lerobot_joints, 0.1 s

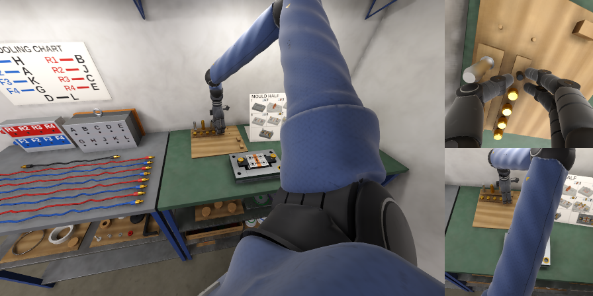R joints -46 137 9 90 -44 33 -35, 751 -630 44, -6 2 -100, -95 32 6, 19, tips 0 -21 177, 15 20 178, -15 20 178. Torso joints 663. Base. Head -44 40. Camera 118 -67 608, 55 -52 -65, -69 -72 0
{"j1.pos": -45.9, "j2.pos": 136.9, "j3.pos": 8.7, "j4.pos": 90.4, "j5.pos": -44.3, "j6.pos": 32.9, "j7.pos": -34.9, "grip.pos": 12, "thumb_x.pos": 0.0, "thumb_y.pos": -21.3, "thumb_z.pos": 176.7, "index_x.pos": 15.2, "index_y.pos": 20.0, "index_z.pos": 178.2, "middle_x.pos": -15.2, "middle_y.pos": 20.1, "middle_z.pos": 178.2, "t1.pos": 662.9, "forward.pos": 0.0, "left.pos": 0.0, "turn_left.pos": 0.0, "pan.pos": -43.6, "tilt.pos": 40.1}

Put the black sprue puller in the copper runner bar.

{"j1.pos": -46.0, "j2.pos": 136.7, "j3.pos": 8.7, "j4.pos": 90.5, "j5.pos": -44.1, "j6.pos": 32.5, "j7.pos": -34.9, "grip.pos": 13, "thumb_x.pos": 0.0, "thumb_y.pos": -21.8, "thumb_z.pos": 176.6, "index_x.pos": 15.2, "index_y.pos": 20.3, "index_z.pos": 178.4, "middle_x.pos": -15.2, "middle_y.pos": 20.5, "middle_z.pos": 178.3, "t1.pos": 663.0, "forward.pos": 0.0, "left.pos": 0.0, "turn_left.pos": 0.0, "pan.pos": -43.5, "tilt.pos": 40.1}
